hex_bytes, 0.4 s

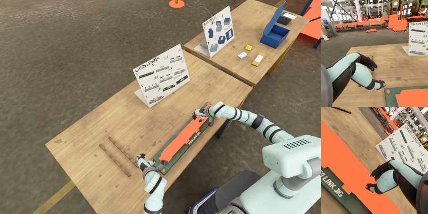R 232 970 605, 1 100 0, -79 0 61, 17, tips 13 23 104, 18 54 105, 4 52 105. L -57 867 318, 26 76 59, 92 0 -40, 41, tips 12 -12 105, 18 -66 106, 4 -66 106. Base. Camera 1916, 0 81 59, 100 0 0

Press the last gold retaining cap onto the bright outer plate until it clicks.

800800800800800800BB07DE6EC85380F8C68377FA86281A8008008008008008007BF800800800800800800800800800800800800
